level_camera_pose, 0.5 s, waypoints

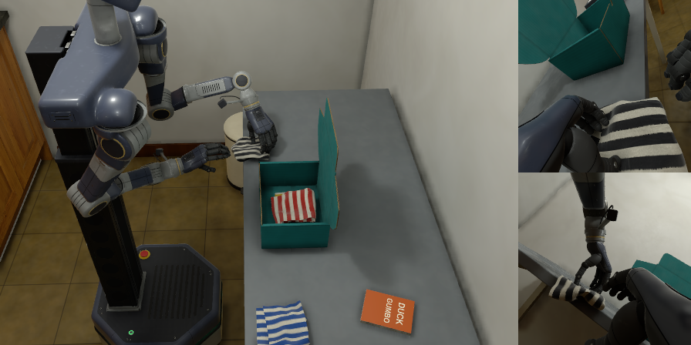R -146 1232 1357, 77 57 29, 53 -82 20, 76, tips 15 1 124, 21 92 125, 4 93 125, -13 93 122, -28 94 107. L -8 1225 1423, 2 100 -3, -56 3 83, 47, tips 15 -16 124, 21 -77 125, 4 -77 125, -13 -78 122, -28 -80 109. Base. Camera 2044, 0 69 72, 100 0 0
R463808589577557529553418520076t500500500i500500500m500500500r500500500l500500500 L498806606502600497444503583047t500500500i500500500m500500500r500500500l500500500 B500500500

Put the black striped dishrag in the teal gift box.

R468809595578556528552417519071t500502500i500497500m500498500r500498500l500498501 L498807606502600497444503582048t502501500i500501500
